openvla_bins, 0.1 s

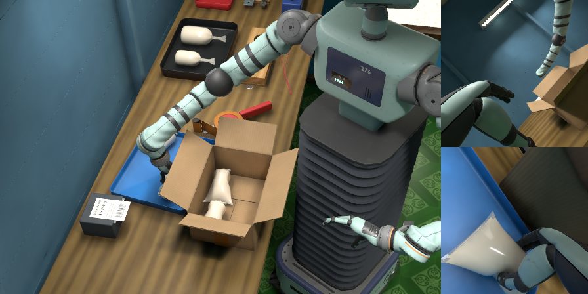R -170 131 2002, -25 69 68, 92 39 -6, 35, tips 13 18 104, 18 65 105, 4 67 105. L 309 222 1532, -52 36 78, 74 64 20, 81, tips 13 10 103, 18 -89 104, 3 -89 105. Base. Camera 1585, -5 -68 -73

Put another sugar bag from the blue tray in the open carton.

124 122 122 128 128 128 58 128 128 128 128 127 128 128 128 128 128 128 128 128 128 128 255 128 128 128 128 128 128 128 128 128 128 128 128
